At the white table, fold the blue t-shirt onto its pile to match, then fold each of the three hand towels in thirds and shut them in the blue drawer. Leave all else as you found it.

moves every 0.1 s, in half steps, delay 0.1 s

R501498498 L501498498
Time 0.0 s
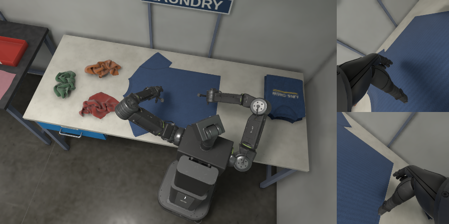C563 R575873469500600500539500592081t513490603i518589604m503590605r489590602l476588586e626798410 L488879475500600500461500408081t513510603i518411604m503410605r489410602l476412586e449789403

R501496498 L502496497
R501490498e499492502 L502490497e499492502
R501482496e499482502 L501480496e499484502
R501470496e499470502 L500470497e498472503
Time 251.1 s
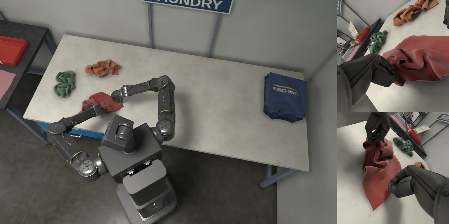C563 R413900477500600500410500543000t512537603i517548606m504546605r489543602l476543592e500820458 L377900455500600500564500423001t514465603i517450605m503451605r490455601l477453592e353821381

R505402496500526500500t501507498i499494498m500498499 L487400488500512500500t501483492
R504422495500522500500t502516493i499490496m500496497r500501500 L491422488498510499500r500501500
R504454495t501509497i500495498m500498499 L496452492
Rt501504499i500497499m500499500
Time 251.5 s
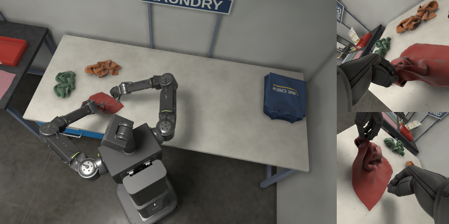C563 R414885476499600500416499555000t512537604i518544605m504543605r489542602l476544592e504814458 L375885454500600501559501420001t514465603i517451605m503452605r490456601l477455592e348812377

Rt501503499 Lr500501500
hold
Li500511496
Lr500501499
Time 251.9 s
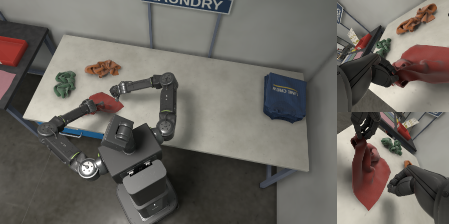C563 R414883476500600500418500557000t512537604i518544606m504543605r489542602l476544592e505813458 L375883454500600500559500419001t514465603i517451605m503452605r490457602l477455592e347810377

Rt501503499
R501506498500498500500i500497499m500499499 Lm501506498
R500518500500494500500t501499500i500501500m500502500r500503500l500503500
R500532500500490500500t500495500i500503500m500504500r500505500l500505500 Li499511496
R500540500500486500500t500489500i500509500m500509500r500510500l500508500
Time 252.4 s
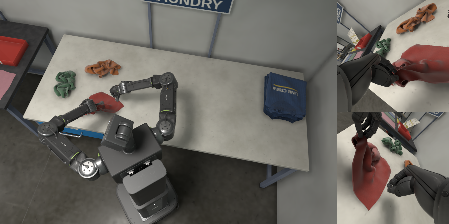C563 R414885476500600500416500555000t512535604i518545606m504545605r489545602l476547592e504814458 L375883454500600500559500419001t514465603i518451605m504452605r490458601l477455592e347810377

R502544501500486500500t500495500i499503500m500504500r500504500l500504500
R502544501500484500500t500492500i499507500m500507500r500507500l501506500
R502544501500484500500t500496500i500503500m500503500r500504500
R500544503500484500500t500491500i500508500m500508500r500509500l500509500
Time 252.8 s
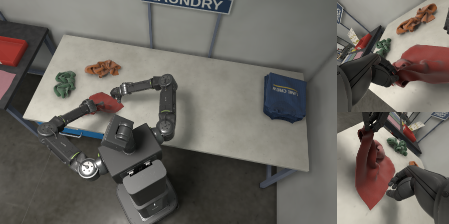C563 R414892477500600500412500548012t512527604i517552606m504552605r489552602l477553592e503817458 L375883454500600500559500419001t514465603i518451605m504452605r490458601l477455592e347810377

R500542500500486500500t500497500i500503500m500503500r500503500l500504500
R500540500500488500500t501493500i500507500m500507500r500507500l500507500
R501534498502492501500t501497500i500503500m500503500r500503500l500503500e483510500
R501532498502492501500t500492500i500507500m500507500r500507500l500507500e483508500
